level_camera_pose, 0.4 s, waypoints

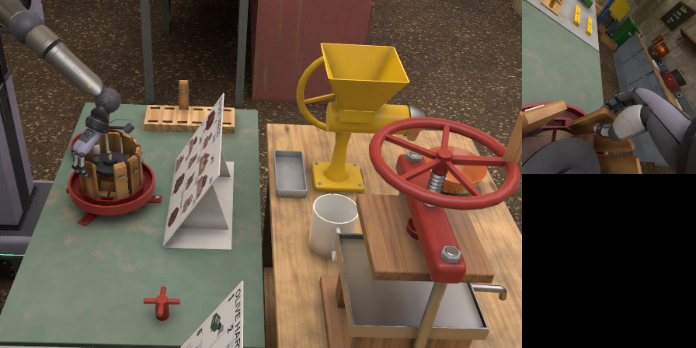R -415 1061 1379, -1 100 -3, -60 -3 -80, 22, tips 13 22 105, 20 57 106, 5 56 105, -8 34 55. Base. Camera 1225, 4 60 80, 100 -6 0
R396765595499600497440497420022t500500500i500500500m500500500r500500500 B500500500

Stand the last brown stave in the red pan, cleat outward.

R397741597499600497440497420022i500501500
